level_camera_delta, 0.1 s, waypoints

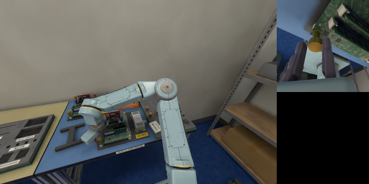R -197 480 321, 0 100 0, 47 0 88, 29. Camera 527, 0 53 85, 100 0 0

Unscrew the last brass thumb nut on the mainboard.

R508500496500569500500
